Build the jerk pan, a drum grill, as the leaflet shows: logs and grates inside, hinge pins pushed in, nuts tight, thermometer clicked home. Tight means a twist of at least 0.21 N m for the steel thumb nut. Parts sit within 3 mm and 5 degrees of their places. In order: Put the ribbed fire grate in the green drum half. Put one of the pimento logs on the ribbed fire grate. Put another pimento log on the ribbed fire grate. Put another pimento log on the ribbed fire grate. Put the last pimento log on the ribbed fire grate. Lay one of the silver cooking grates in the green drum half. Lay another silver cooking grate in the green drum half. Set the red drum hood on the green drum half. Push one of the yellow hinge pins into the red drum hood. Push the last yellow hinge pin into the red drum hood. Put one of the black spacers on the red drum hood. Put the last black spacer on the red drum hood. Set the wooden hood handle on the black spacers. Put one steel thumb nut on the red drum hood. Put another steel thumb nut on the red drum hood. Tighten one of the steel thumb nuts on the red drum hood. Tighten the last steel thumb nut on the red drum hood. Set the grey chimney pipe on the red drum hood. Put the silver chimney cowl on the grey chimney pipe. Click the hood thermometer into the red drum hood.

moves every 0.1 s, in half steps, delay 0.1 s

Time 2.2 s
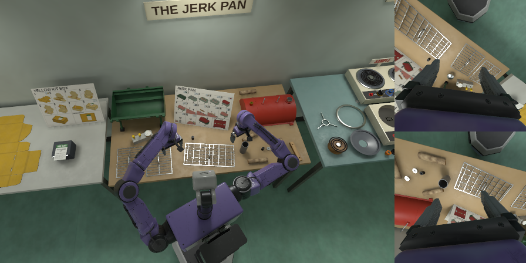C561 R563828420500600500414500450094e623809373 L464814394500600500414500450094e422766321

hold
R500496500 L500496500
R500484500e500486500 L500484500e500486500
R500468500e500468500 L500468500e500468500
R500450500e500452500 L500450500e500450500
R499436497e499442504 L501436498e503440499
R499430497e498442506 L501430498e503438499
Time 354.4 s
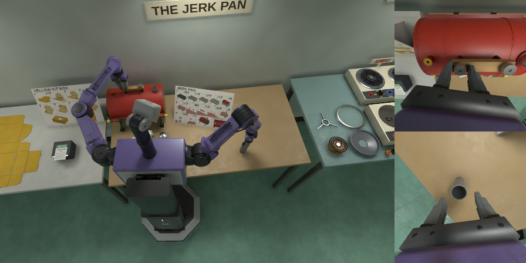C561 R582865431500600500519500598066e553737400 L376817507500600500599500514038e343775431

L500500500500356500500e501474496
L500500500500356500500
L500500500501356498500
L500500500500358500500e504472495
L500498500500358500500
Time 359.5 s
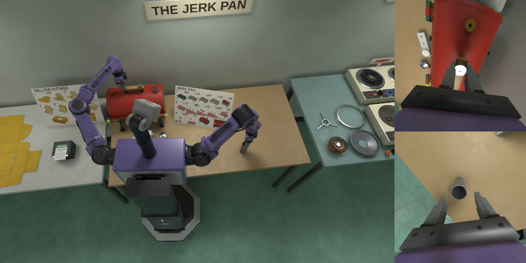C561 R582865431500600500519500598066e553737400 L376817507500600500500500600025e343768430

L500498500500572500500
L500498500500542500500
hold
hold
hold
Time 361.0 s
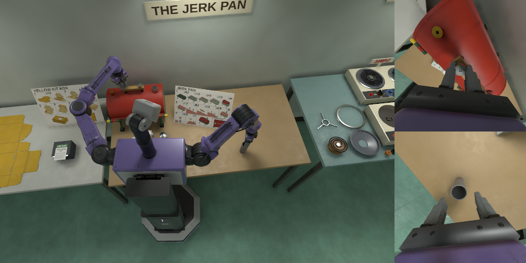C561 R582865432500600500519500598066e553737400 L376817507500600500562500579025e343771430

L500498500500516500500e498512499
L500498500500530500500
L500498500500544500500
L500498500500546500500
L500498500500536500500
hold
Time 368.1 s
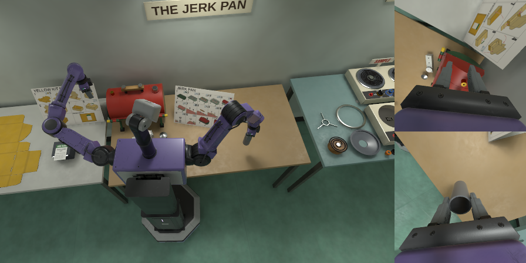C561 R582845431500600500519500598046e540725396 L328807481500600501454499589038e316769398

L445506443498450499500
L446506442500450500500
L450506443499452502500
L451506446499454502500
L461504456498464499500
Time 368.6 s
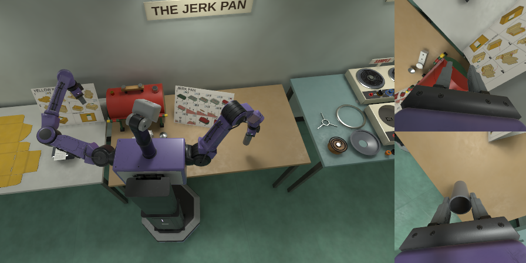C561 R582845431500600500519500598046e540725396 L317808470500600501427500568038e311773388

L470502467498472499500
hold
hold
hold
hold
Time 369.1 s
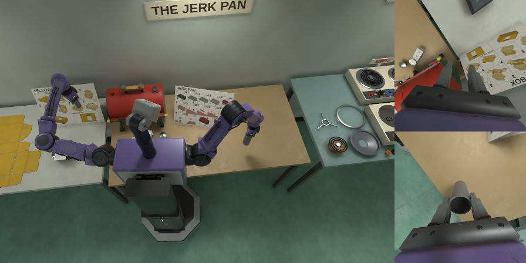C561 R582845431500600500519500598046e540725396 L312809465500600500417500556038e310775384

B500500499
B500500490
B500500473
L502500501 B500500453
R503500497 B500500439
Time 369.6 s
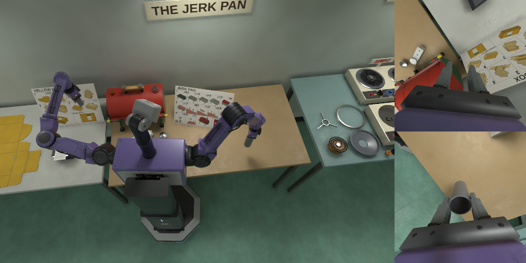C561 R586844422501600500525500597046e542725390 L319809473500600500421501561038e313775392

L506498502 B500500434
B500500436
B500500445
B500500460
R497498501 B500500479
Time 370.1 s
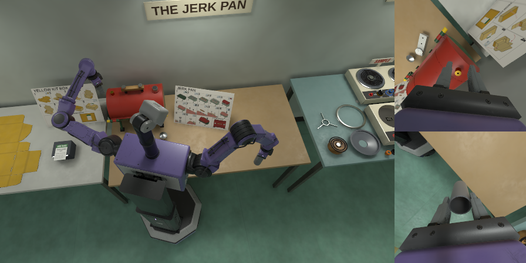C561 R597845391500600500544500590046e548725369 L347809496500600500435500576038e323775418

L496502499 B507500495
R499498504 L494502498 B520500502
B532500502
B533500501
B522500500
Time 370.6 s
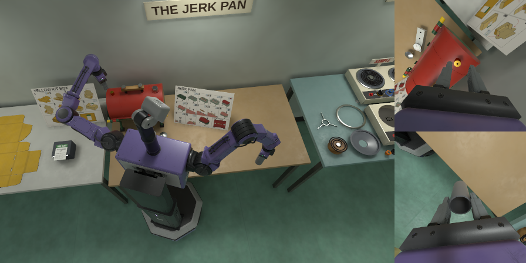C561 R600844400500600500545500589046e550725378 L350809506500600500435500576038e326775428

B508500505
B500500515
B498500531
R495496496 L493496491 B499500546
L497504507500498500500 B499500559
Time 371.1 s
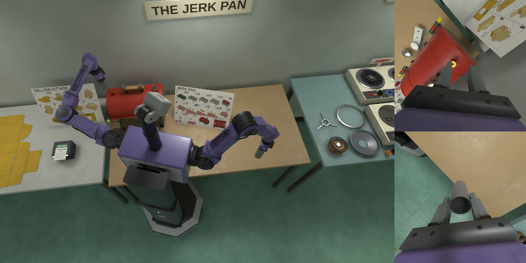C561 R597844411500600501538499592046e550725387 L340808499500600500430500572038e322775421

R498502514 L498506510 B500500569
B501500575
R498496495 B501500579
R498496495 L497498492 B500500580
B499500579
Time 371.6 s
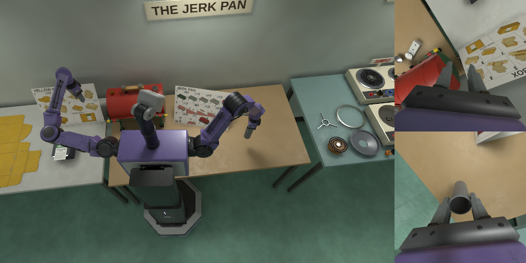C561 R580844450500600500513500599046e540725414 L309809468500600500414500551038e312776388

B500500573
B500500565
B500500554
B500500541
R503498497 L503498499 B500500526
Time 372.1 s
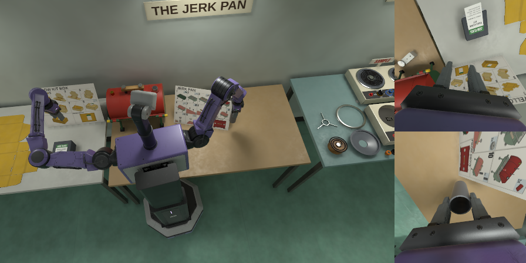C561 R558844477500600500492500600046e528725433 L290809437500600500405500531038e310776358

R503500497 L503498503 B500500512
R505500498 L504498506
hold
hold
hold
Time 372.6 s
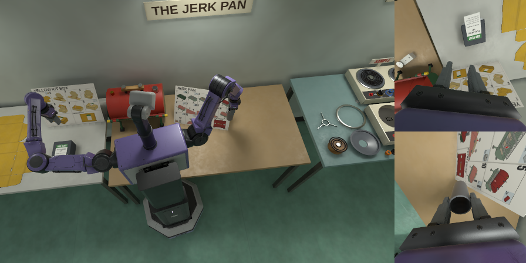C561 R557845479500600500490500599046e527725434 L289809434500600500404500529038e310775356

hold
hold
hold
R500480500e485490494
R501454498e468480489
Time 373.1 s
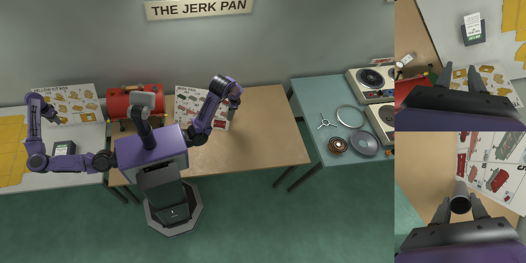C561 R557844479500600500490500599046e526725434 L289809434500600500404500529038e310775356

R501418498e438468482
R498396499e420464479
R498398499e421470483
R497416501e433480490
R500448500e458490496
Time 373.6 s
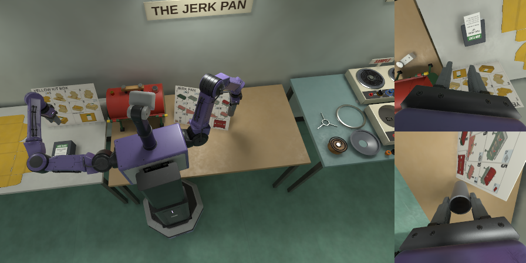C561 R556827479500600500490500599046e513719430 L289809434500600500404500529038e310775356

hold
hold
hold
hold
hold
R497500501
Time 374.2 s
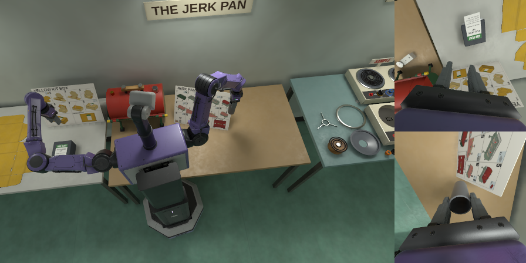C561 R557824479500600500490500599046e510718430 L289809434500600500404500529038e310775356

R490504503500494500500
R474512505500484500500
R453522509500472500500e502498494
R428530512500458500500e504496491
R404538513500442500500e512496487
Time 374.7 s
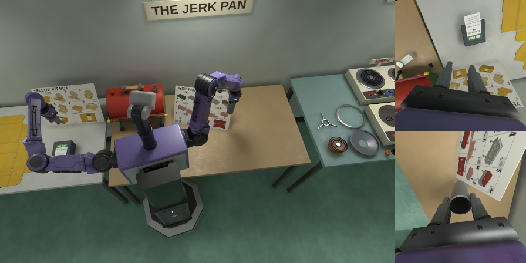C561 R552826480500600500481500598046e510718430 L289809434500600500404500529038e310775356

R384542514500426500500e517496485
R368544512499412502500e528500485
R355538513499400502500e538504487
R343530515501388503500e543508496
R339518519501378503500e553516506
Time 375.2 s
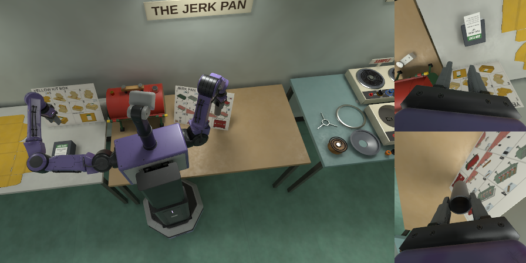C561 R528835483501600499432501573046e515718428 L289809434500600500404500529038e310775356

R350504526501384503500e578530516
R370492529499398502500e604550525
R386476538501408503500e618570534
R398464545501416503500e613586546
R408452551501424503500e595594553
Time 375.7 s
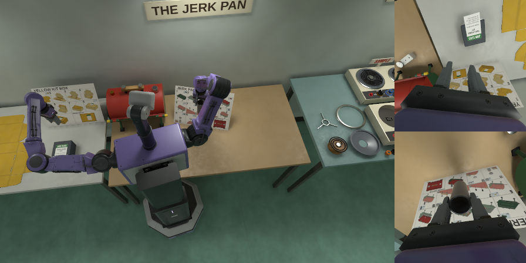C561 R500835488500600499400501507046e533728433 L289809434500600500404500529038e310775356

R421444552502436501500e572594557
R433438553502446501500e549586554
R447432552502454501500e532574549
R460428551502460501500e517562543
R473426552502466501500e506550539
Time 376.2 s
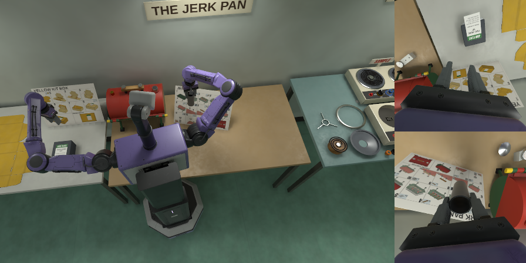C561 R486823499501600500406500466046e543744443 L289809434500600500404500529038e310775356

R482424549502472501500e497540533
R489424548499476502500e493530529
R497426544500482500500e490522524
R504432538500486500500e492516520
R509444532500490500500e492510514
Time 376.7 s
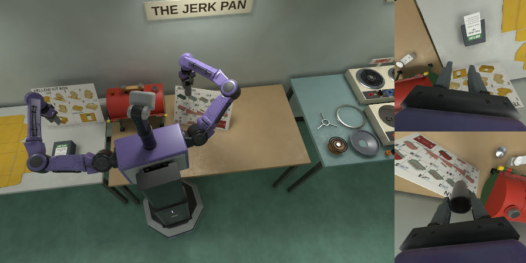C561 R483808509500600500414500449046e542750449 L289809434500600500404500529038e310775356

R509458521e494506509
R506474511500496500500
hold
hold
R500498500
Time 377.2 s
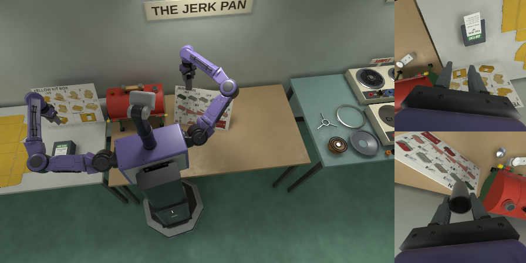C561 R485802512500600500416500446046e541751450 L289809434500600500404500529038e310775356

hold
hold
R483494500500502500500
R461490500500504500500
R426480501500506500500
R399474500500508500500e428466525
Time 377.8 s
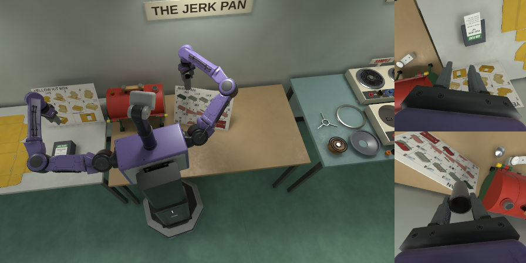C561 R480800512500600500415500447046e538749452 L289809434500600500404500529038e310775356

R377466500502510501500e409464528
R366464500502512501500e398466528
R362464500502512501500e387468524
R360464500501512503500e379472522
R357468501501514503500e375482516
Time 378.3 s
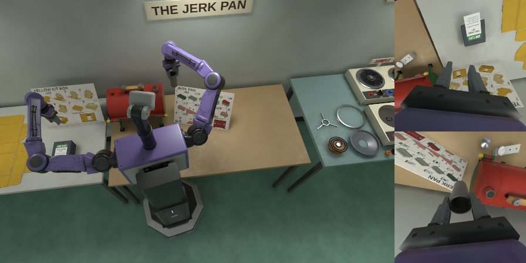C561 R455794513501600500411501454046e517742457 L289809434500600500404500529038e310775356

R357476501501514503500e372490513
R364490499502514501500e375502510
R379508501500514500500
R414524500500512500500
R450536501
